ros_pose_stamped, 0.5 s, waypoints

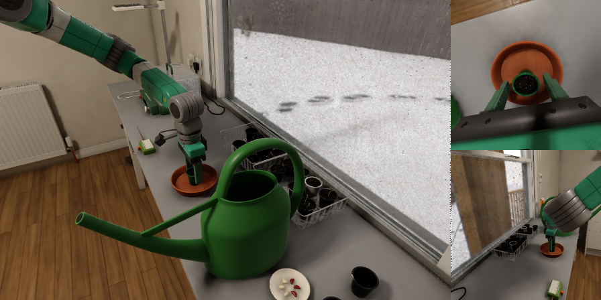R 351 -127 846, 0 0 -100, 0 100 0, 68. Camera 142 -794 1375, 36 76 -54, 89 -45 -3
pose: {position: {x: 0.3507, y: -0.1270, z: 0.8464}, orientation: {x: 0.001, y: 1.000, z: -0.002, w: 0.000}}
gripper: {position: 0.0683}

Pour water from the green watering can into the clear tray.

pose: {position: {x: 0.3512, y: -0.1270, z: 0.8811}, orientation: {x: 0.001, y: 1.000, z: -0.001, w: 0.001}}
gripper: {position: 0.0713}
